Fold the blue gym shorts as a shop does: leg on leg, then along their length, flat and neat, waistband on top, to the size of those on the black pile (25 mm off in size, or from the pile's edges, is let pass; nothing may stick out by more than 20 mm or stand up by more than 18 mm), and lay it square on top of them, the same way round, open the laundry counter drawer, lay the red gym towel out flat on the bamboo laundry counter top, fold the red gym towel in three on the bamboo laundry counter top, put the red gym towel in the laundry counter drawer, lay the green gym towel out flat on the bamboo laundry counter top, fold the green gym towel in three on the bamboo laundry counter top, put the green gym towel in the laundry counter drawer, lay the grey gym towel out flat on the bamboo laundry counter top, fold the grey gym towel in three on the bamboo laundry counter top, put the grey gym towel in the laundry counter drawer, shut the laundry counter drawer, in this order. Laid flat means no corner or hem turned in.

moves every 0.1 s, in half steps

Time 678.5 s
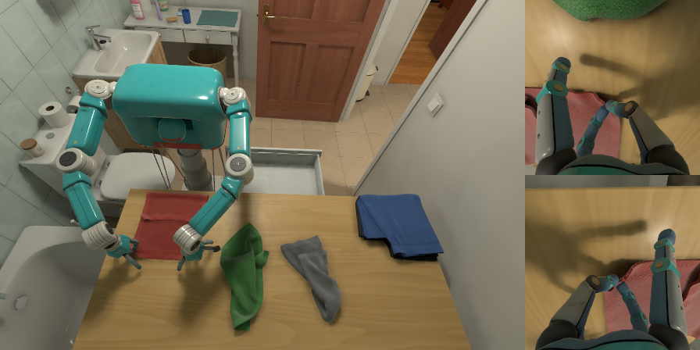C555 R381751331506600506573491568001t500502620i581500620m500517621r425500622e340688389 L443752329494600506568508428000t500496620i576500622m500483621r424500622e487684385

R500490504 L500488504
hold
hold
hold
hold
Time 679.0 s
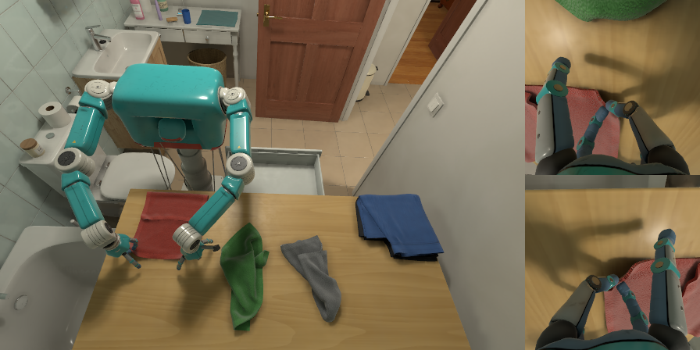C555 R381750331506600506573491568001t500502620i581500620m500517621r425500622e340688389 L443750329494600506568508428000t500496620i576500622m500483621r424500622e488683385

R500484508498494500500 L500484508500504500500
R500472512498488500500 L500470512498510498500
R500464516498486502500 L500464516498514498500
R502464518498486502500 L500464518498516498500
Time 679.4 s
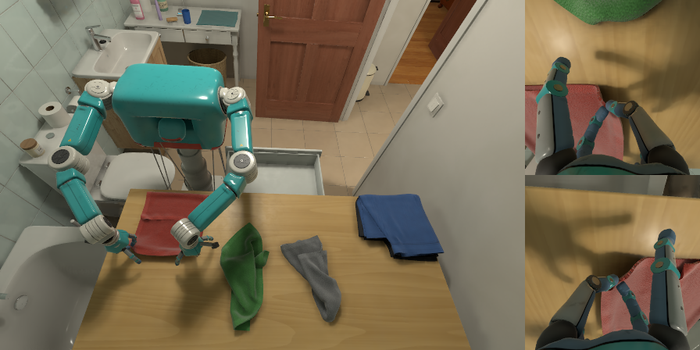C555 R381745333505600505567493574001t500502620i581500620m500517621r425500622e336686389 L443745332496600506563507422000t500496620i576500622m500483621r424500622e490680385

R502464520498484502500 L500464520498516500500
R501464522498482500500 L499464522498518500500
R499464526498482500500 L501464526500518498500
R501466528498480502500 L501466528500518498500
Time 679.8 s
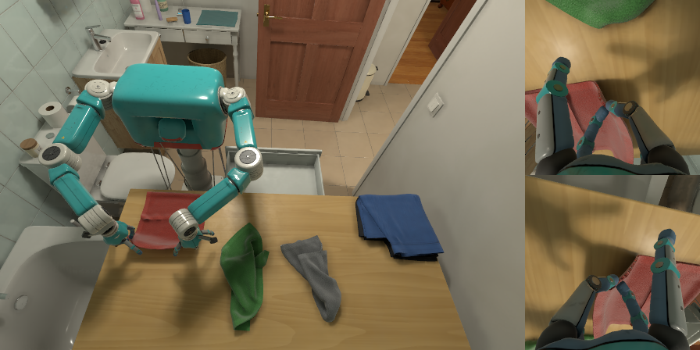C555 R381737338503600504556495582001t500503620i581500620m500517621r425500622e330682389 L444738336497600505552506415000t500496620i576500622m500483621r424500622e495676385

R501468532498476502500 L499468532498522498500
R501470536498474500500 L501470536498526500500
R501470540498472500500e470482505 L501470540498528500500
R501472544498470502500 L501470544496530500500
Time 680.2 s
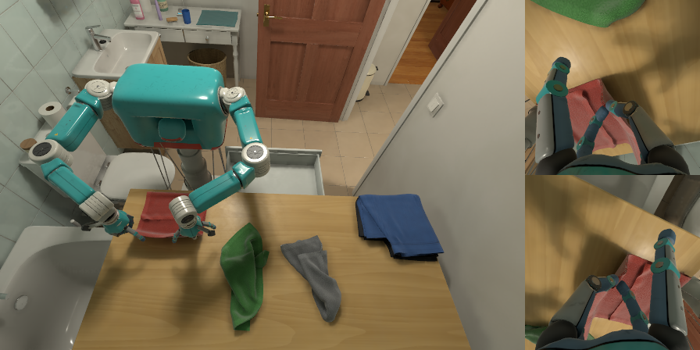C555 R382731346502600503538497592001t500503620i581500620m500517622r425500622e324679390 L444732344499600503534503406000t500496620i576500622m500483621r424500622e501672387

R503472548498470502500 L501470548496532500500
R503474550498470502500 L501474550498532498500
R501476552498468500500 L501478552498532498500
R501480552498468500500 L501482554498532500500
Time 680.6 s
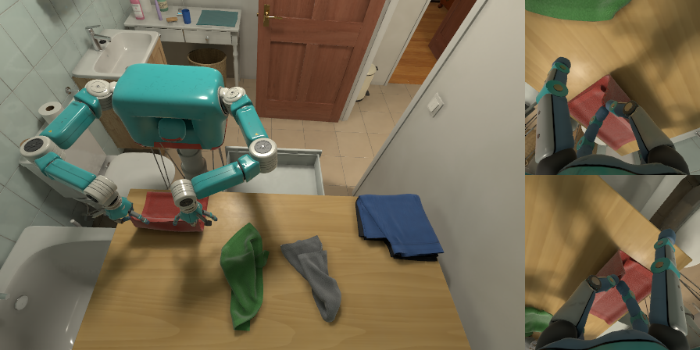C555 R382727357501600501515499599001t500503620i581500620m500517622r425500622e318676391 L444727355500600501510501400000t500497620i576500622m500483621r424500622e507668389

R503488554498468500500 L501488554498532500500
R503494552496468500500 L501494552496532500500
R501502552496468500500 L501502552496532500500
R503508552496468500500 L501508552496532502500
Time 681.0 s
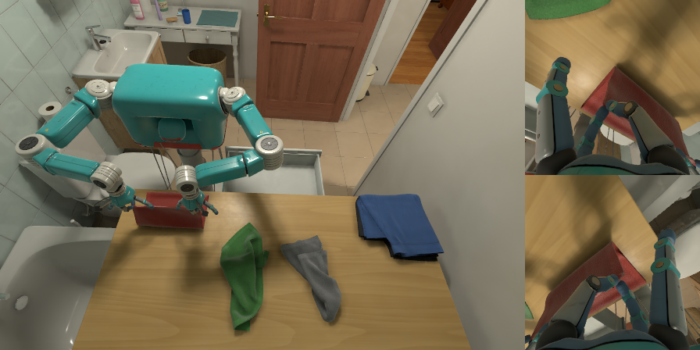C555 R382727368501600498491502600000t500503620i581500620m500516622r425500622e313676393 L444727366500600498485498401000t500497620i576500622m500484621r424500622e512667391

R503514554494468500500 L501514554496532502500t500485487
R501516552494468498500 L501516552494530502500
R501518550494468498500 L501518550494530502500
R501522548496470500500e488506506 L501522548496530500500
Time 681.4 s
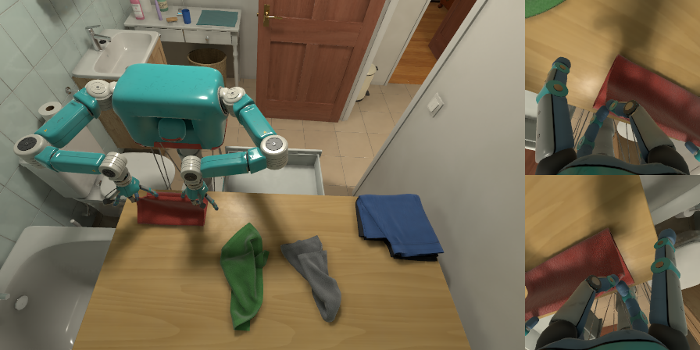C555 R382731379503600493467507594000t500503620i581500620m500516622r425500622e309679395 L444731377497600494463493408000t500497620i576500622m500484621r424500622e517668393

R503522542496472500500 L501522542496528500500
R501522538496474498500 L501522540496526502500
R499524536496478498500 L501524536496522504500
R499526534496482498500 L501526532496520504500
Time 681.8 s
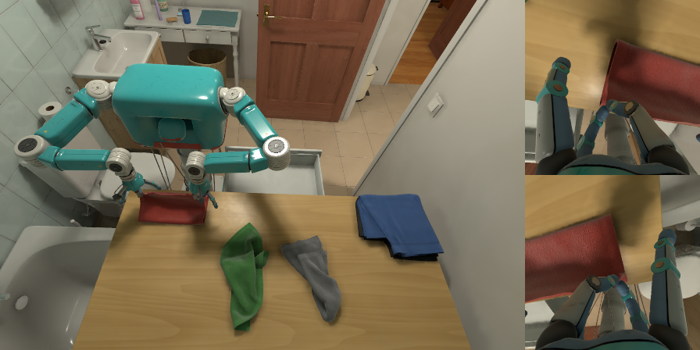C555 R383737387505599491451510586000t500503620i581500620m500516622r425500622e307681396 L444737385494599491446489416000t500497620i576500622m500484621r424500622e519671394

R501526530496484498500 L503528530496518502500
R501528528496484498500 L501528528496516502500
R499528526496484498500 L501528526496514502500
R499528524496486498500 L501528522498514502500
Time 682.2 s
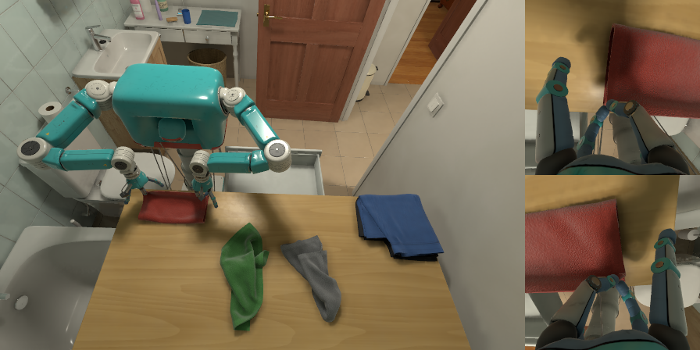C555 R383743392508599489441514579000t500503620i581500620m500516621r425500622e306685397 L445743391491599489437486424000t500497620i576500622m500484621r424500622e521676395

R500526518496488498500 L502528520498512502500
R500524516498488498500 L502524516496510502500e502510502
R500514512 L502512510498506502500e500504502
L500500504
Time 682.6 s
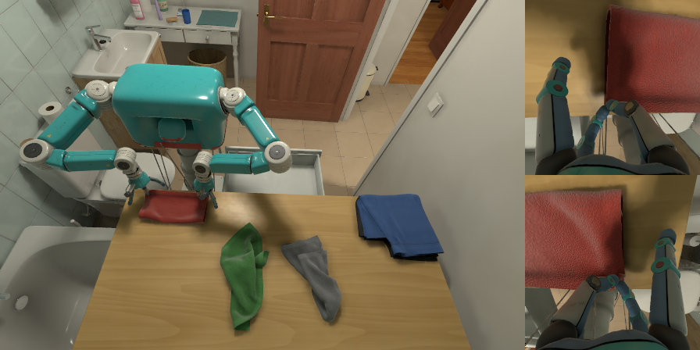C555 R383748395510599488436516575000t500503620i581500620m500516621r425500622e305689398 L445748393489599488432484428000t500497620i576500622m500485621r424500622e521679396

R500498502 L500498502
hold
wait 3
L500498500
hold
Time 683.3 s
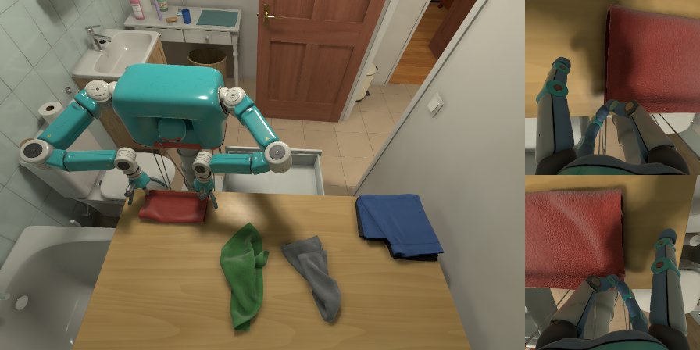C555 R383748395510599488436515575000t500503620i581500620m500516621r425500622e305689398 L445748393489599488432484428000t500497620i576500622m500485621r425500622e522679396

hold
hold
R500500502t500513490i502500499m500476485r498500499 L502500504t500487489i502500499m500523486r498500499
R498502504t500497497i509500494m500488493r491500495 L502502506t500503498i510500495m500511495r490500495
R498502506t500479502i514500490m500503500r486500492 L502502506t500520502i515500491m500496501r488500494
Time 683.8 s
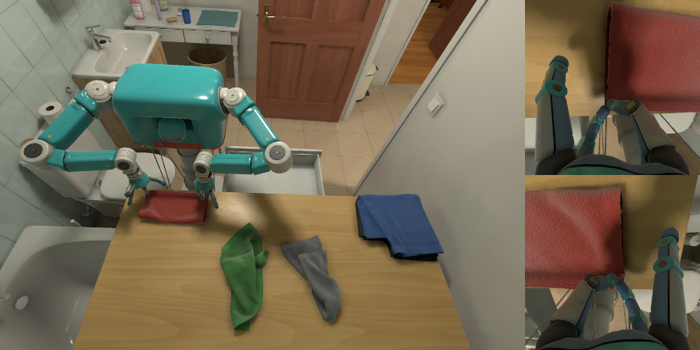C555 R383748395510599488436515575001t500499620i585500618m500514620r421500620e305689398 L445748394489599489432484428001t500501620i580500620m500486620r420500620e522679396

R498502504t500474503i511500492m500510502r484500490 L502502504t500526503i517500488m500490503r485500491
Rt500475503i506500495m500514504r486500490 L502500504t500526503i513500491m500486504r490500493
Rt500488502i503500497m500509503 Lt500513501m500491502
R500498502i504500496r495500496 Lt500503500r496500497
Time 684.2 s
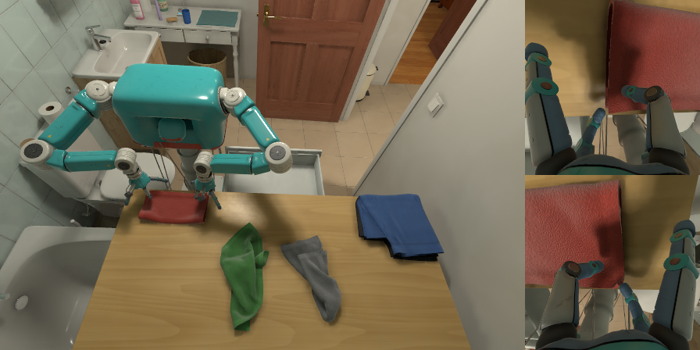C555 R383749395510599488436515575037t500474623i593500611m500524623r406500610e305689399 L445749394489599488432484428038t500526623i596500609m500475623r408500612e522680396

Rt500501500i504500497m500501500 Li501500499r497500497
Lr497500497
Lr497500497
hold
hold
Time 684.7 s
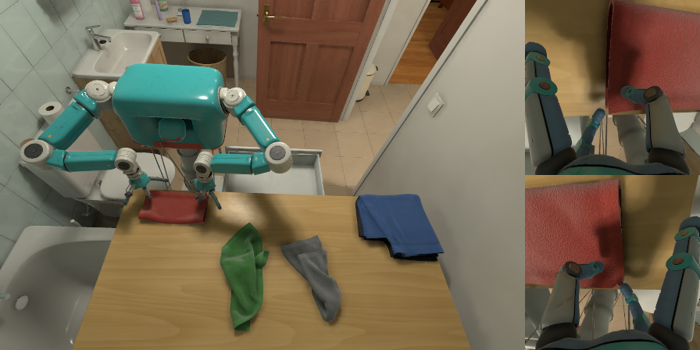C555 R383749396510599488436515575036t500475623i596500608m500525623r404500608e305689399 L445749394489599488432484428037t500525623i596500609m500475623r404500609e522680396

hold
R502490502498504500500t500493500m500507500 L498492502500496500500t500507500m500493500
R506484504498508500500 L496484504498492500500
R508480504498510498500 L496480504498488500500
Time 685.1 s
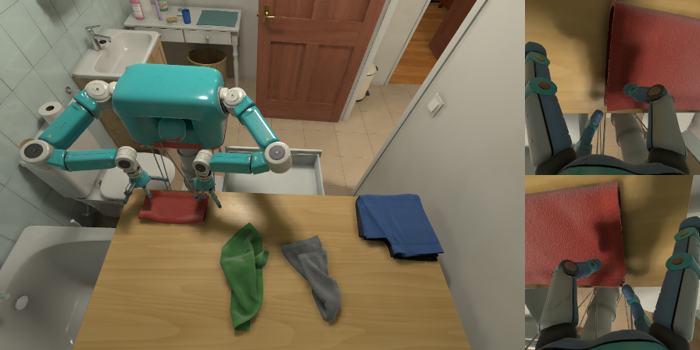C555 R383747396510599487439516578047t500469623i596500608m500530623r404500608e305689398 L445747394490599487435484425047t500531623i596500609m500470623r404500608e521679396

R508478504498512498500 L494478504498486500500
R506478504500514500500 L494478506500484500500m500499500
R508478506500512500500 L494478506500484502500
R508480506498510498500 L496480504498486502500
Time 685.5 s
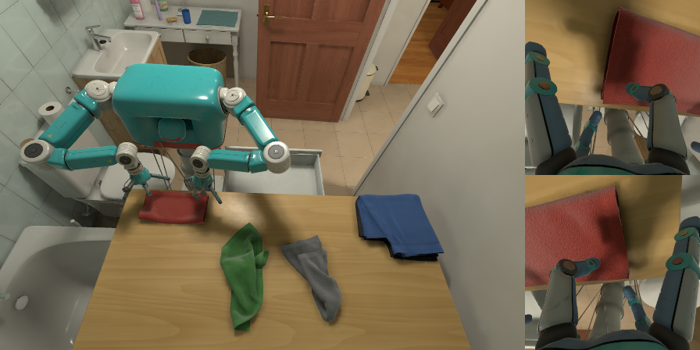C555 R385743397509598485447517583050t500468623i596500608m500532623r404500608e307688397 L444743395491599486445483418050t500532623i596500609m500468623r404500608e520678395

R506482504498510500500 L496484504498490500500
L496490504500494500500
R502494500500502500500
hold
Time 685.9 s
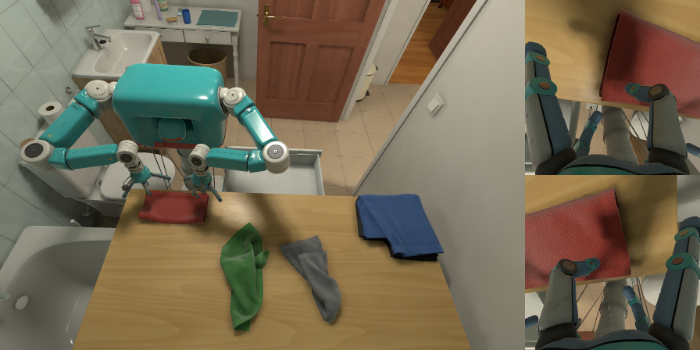C555 R385741397509598485450518585050t500468623i596500608m500532623r404500608e308687396 L443741395491598485448483416050t500532623i596500609m500468623r404500608e519677394

R500498502
Rt500501500m500499500
R500506506500506498500t500507498i499500501m500491497r501500501 L496506504498496500500t500494499i499500501m500509498r501500501
R500516508498512498500t500502500i499500500m500498500r499500500 L492514506496492502500t500498500i501500500m500502500r499500500
R502522508496514498500t500508498i499500501m500488497r502500502 L490522508496490502500t500492498i498500501m500512497r502500502
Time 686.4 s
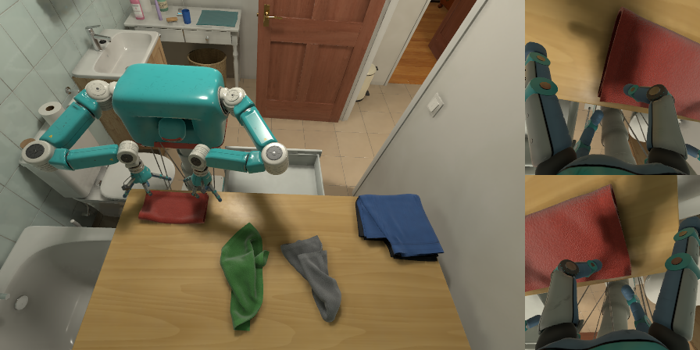C555 R385743397509598484454519587042t500472622i596500609m500527622r404500609e308689397 L442743396491598483451481415043t500529623i596500609m500472622r404500608e518679394

R502526508496514498500t500498501i501500499m500503501r499500500 L492526508496490502500t500501501i501500500m500498501r499500500
R500528506498510498500i501500499m500503501 L496526506498492502500
R500526502498506500500 L498526502r499500499
R500524502i501500499r499500499 L500524502t500502500r499500499
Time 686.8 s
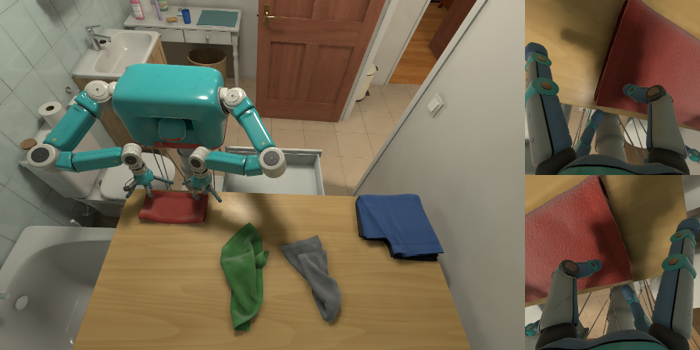C555 R386749398509598481461521590044t500471623i594500610m500529623r404500609e309693397 L441749396491598482456479413044t500529623i596500609m500472623r404500609e517685394

R500520502500500500500i502500498 L502520502
R500510502i502500498 L500512502
R500502502i503500497
hold
